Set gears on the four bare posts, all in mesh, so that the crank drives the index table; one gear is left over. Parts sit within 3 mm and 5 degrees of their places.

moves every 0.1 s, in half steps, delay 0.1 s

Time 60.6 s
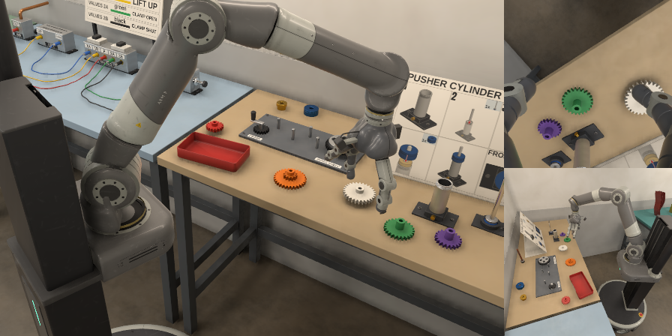C534 R570676495499600500466500594107t500429676i530624657m500560678r470624657e476577486

R545538509500522497500t500509500m500488497
R544538511501522498500t500509500m500488491
R546538511501522498500t500510500m500487485
R546538511501522498500t500510500m500488486
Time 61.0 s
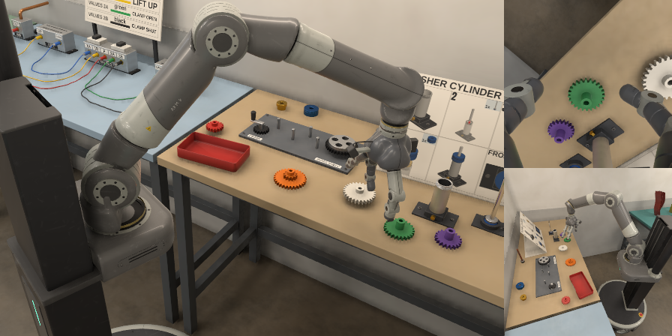C534 R580685497500600500483500599082t500438676i530624657m500544675r470624657e487584489

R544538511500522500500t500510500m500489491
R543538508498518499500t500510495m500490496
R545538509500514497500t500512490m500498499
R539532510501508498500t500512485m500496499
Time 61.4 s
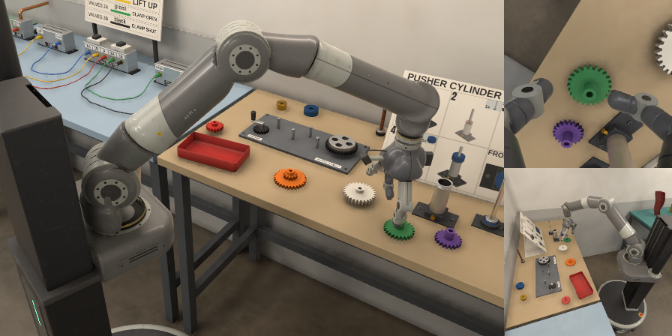C534 R590693499499600500499500600056t500450675i530624657m500530661r470624657e497594492

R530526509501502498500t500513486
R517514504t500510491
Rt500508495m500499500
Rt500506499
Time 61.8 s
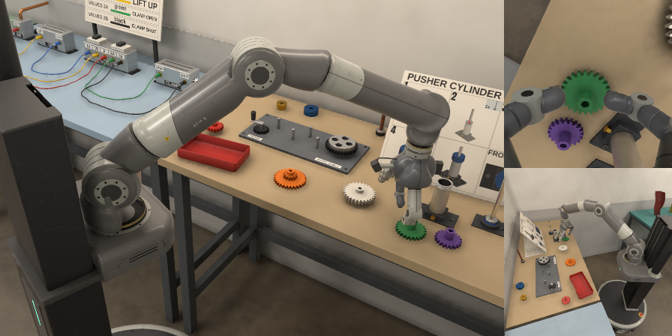C534 R597699501499600500503500600037t500466659i530624657m500526660r470624657e503602493

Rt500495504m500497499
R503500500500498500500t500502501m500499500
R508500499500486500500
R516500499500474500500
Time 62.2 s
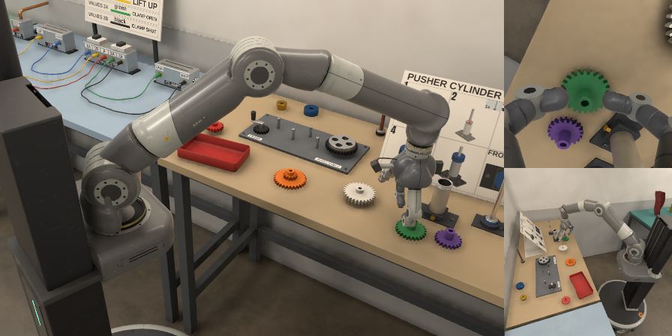C534 R597699501500600500502500600034t500468660i530624657m500525659r470624657e503601493

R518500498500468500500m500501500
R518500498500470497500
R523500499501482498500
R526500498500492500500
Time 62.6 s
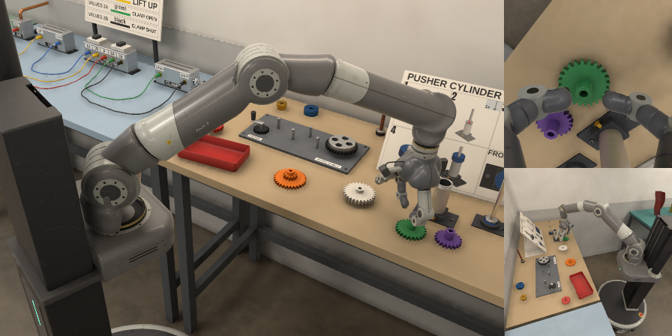C534 R601699501501600500480500598031t500471658i530624657m500525660r470624657e505605491

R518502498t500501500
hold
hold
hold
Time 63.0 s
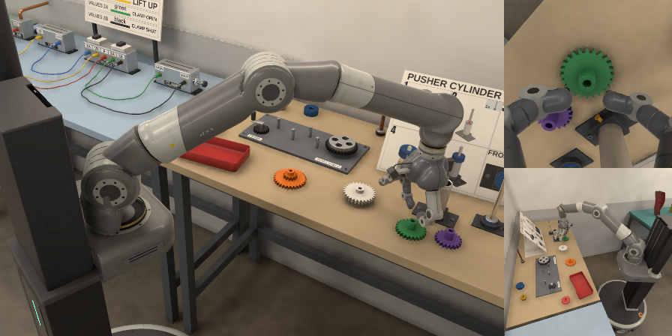C534 R604699501500600500477500597030t500472658i530624657m500526660r470624657e508609491

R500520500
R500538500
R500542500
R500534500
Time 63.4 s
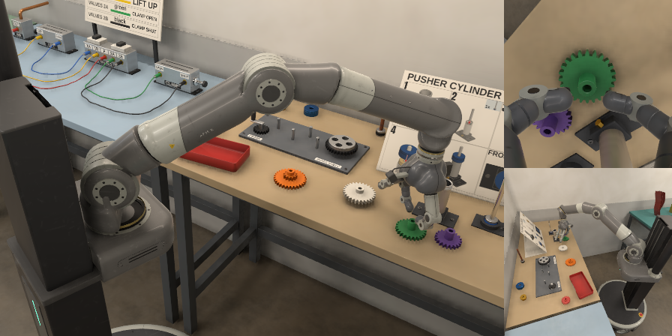C534 R604703501500600500477500597030t500472658i530624657m500526660r470624657e509610491

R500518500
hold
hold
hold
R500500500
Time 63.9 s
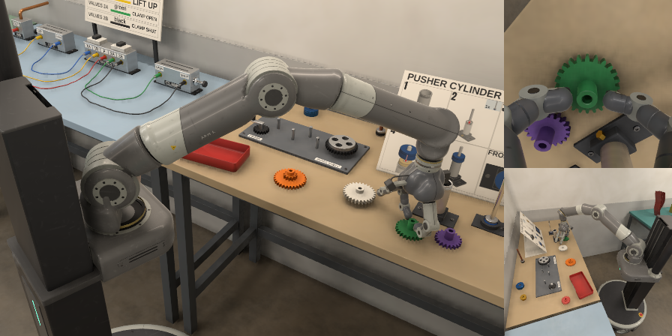C534 R604708501500600500477500597030t500472658i530624657m500526660r470624657e510611491

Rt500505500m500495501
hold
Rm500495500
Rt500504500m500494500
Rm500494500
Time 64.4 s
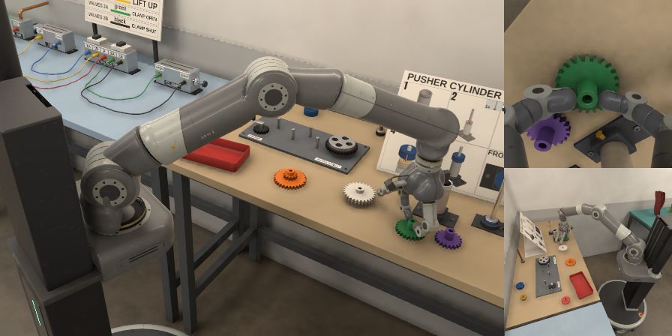C534 R604708501500600500477500597020t500476658i530624657m500520660r470624657e510611491

Rt500498499m500499499
Rt500500499i500499501m500497498r500499501
Rt500502497i500495504m500495496r500495504
Rt500503498i500492506m500495497r500492506
Rt500504498i500493506m500494498r500493506
Ri500492506r500492506
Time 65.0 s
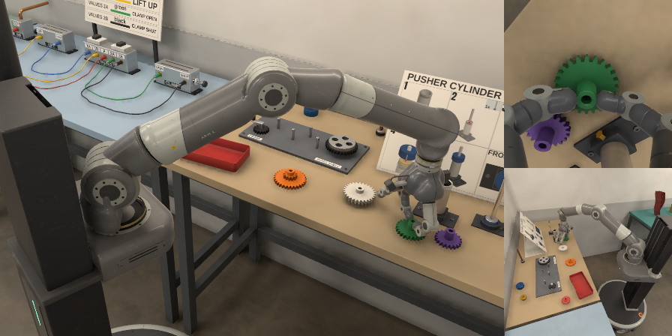C534 R604708501500600500477500597018t500477657i530620661m500518659r470620661e510611491

Ri500492506r500492506
Ri500492506r500492506
Rt500504499i500492505r500492505
R500498500
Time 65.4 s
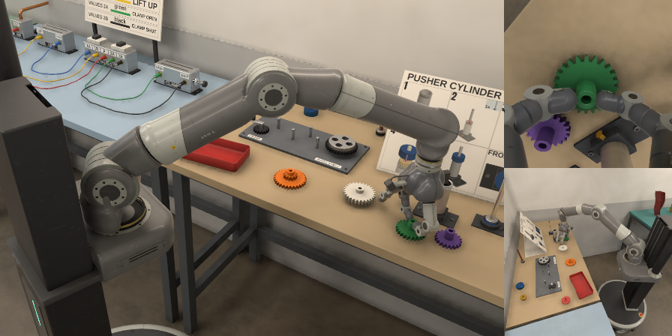C534 R604708501500600500477500597017t500477657i530611668m500518660r470611668e510611491

R500486500
R500466500i500495503r500495503
R500448500i500494503r500494503
R500438500
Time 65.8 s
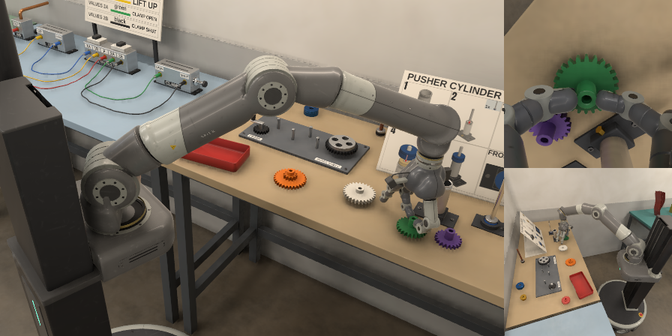C534 R604704501501600500477500597017t500477658i530604672m500518660r470604672e509610491

R499450502
Ri500497501r500497501
R500496500
Rt500503499i500497501r500497501
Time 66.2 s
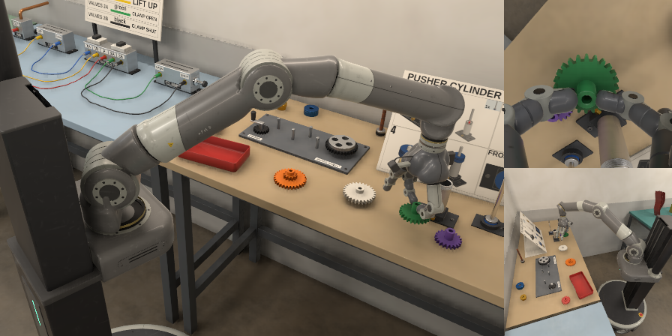C534 R604695501501600500477500597017t500477658i530598675m500518660r470598675e507607491

hold
R493500510500502500500
R480500528500504500500
R468496549500512500500
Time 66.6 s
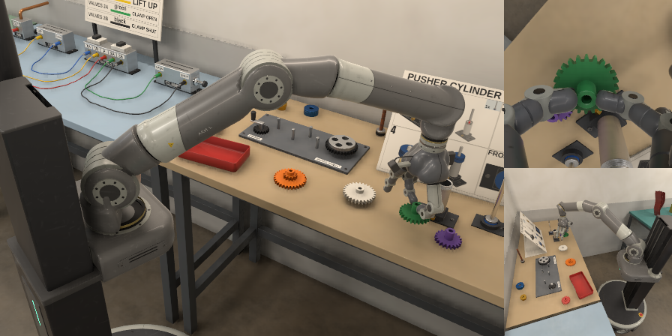C534 R604695501500600500478500597017t500477658i530595676m500518660r470595676e507607491

R458494563500522500500
R457494565499530502500
R460494560499534502500
R464496555500536500500
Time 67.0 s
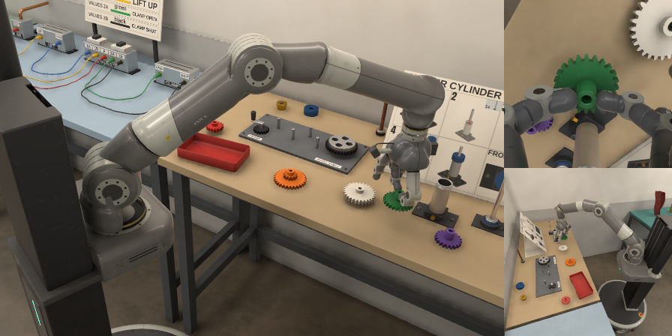C534 R595694514500600500493500600017t500477658i530595676m500518660r470595676e501601498

R463496552502536501500
R465494554502536501500
R464496555502536501500
R464496555500534500500
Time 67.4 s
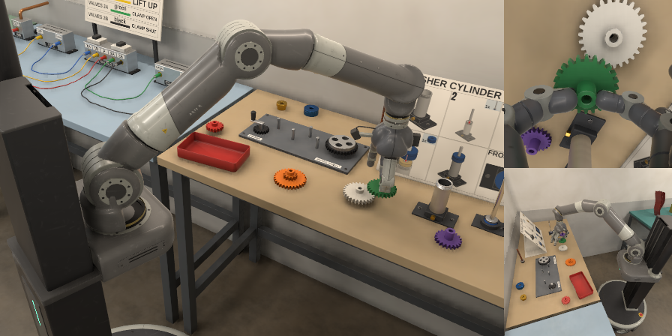C534 R587693526500600500522500598017t500477658i530595676m500518660r470595676e495596504

R465496554499534502500
R464496555499534502500
R462496554500536500500
R462496554500536500500
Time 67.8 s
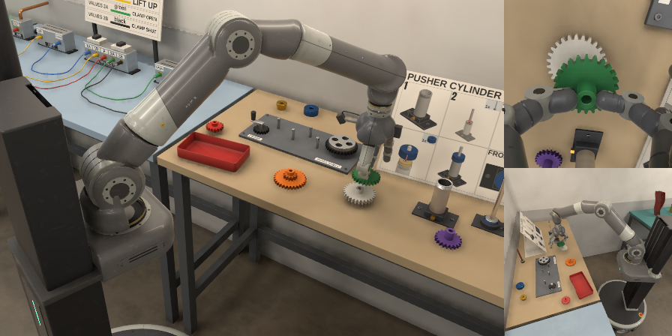C534 R579693538500600500547500588017t500477658i530595676m500518660r470595676e490593511

R465496554500534500500e473494535
R467496555500534500500
R464496555500536500500
R463496552500536500500
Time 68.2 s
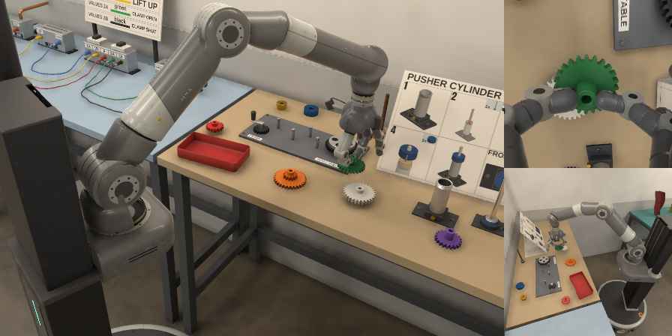C534 R571692551500600500570500572017t500477658i530595676m500518660r470595676e483591518

R465496554502534501500
R465496554502534501500
R464496555500536500500
R464496555500536500500
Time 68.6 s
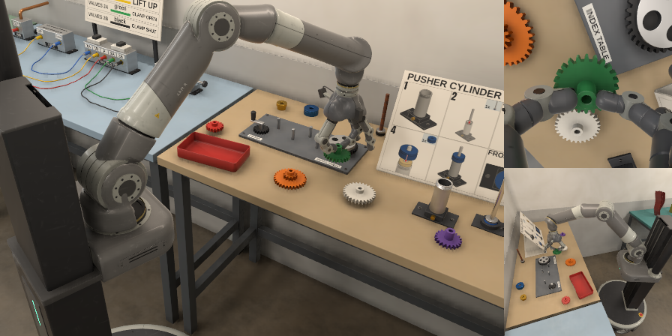C534 R563691563500600500587500549017t500477658i530595676m500518660r470595676e478590523

R464496555500534500500
R465496554500534500500
R465496554500536500500
R462496554500536500500
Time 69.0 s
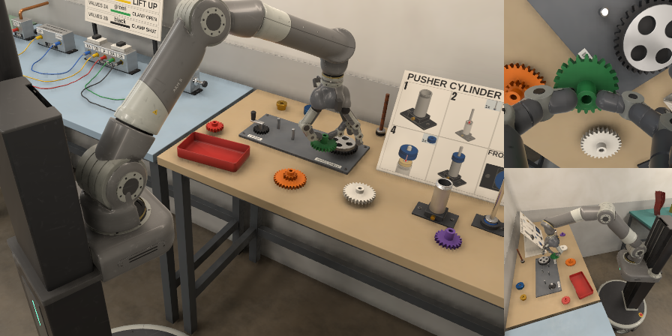C534 R555690575500600500597500523017t500477658i530595676m500518660r470595676e473591530

R464496555500534500500
R464496555500534500500
R465498554500536500500
R465496554502536501500
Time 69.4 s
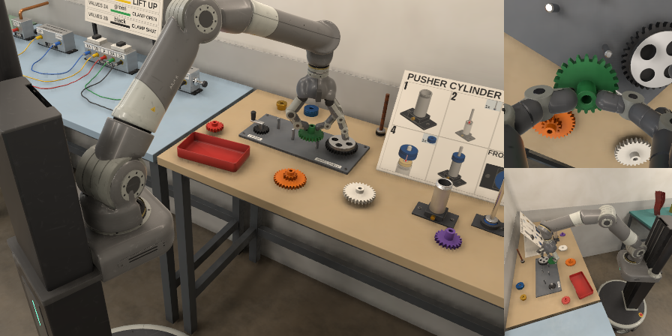C534 R547689587500600500600500495017t500477658i530595676m500518660r470595676e467592536

R463496557502534501500
R459496562500532500500
R453496570500526500500
R457496565500516500500
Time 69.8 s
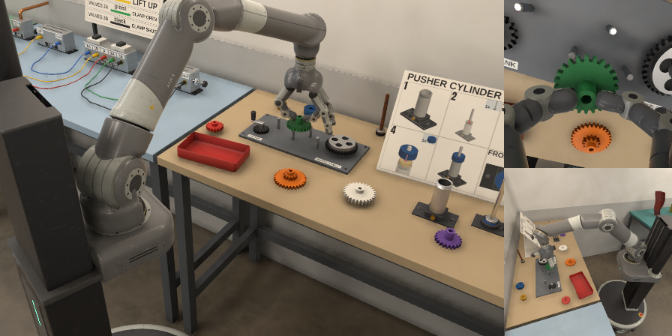C534 R538689600500600500595500469017t500477658i530595676m500518660r470595676e463595542

R468496549
R480498528
hold
R499498502
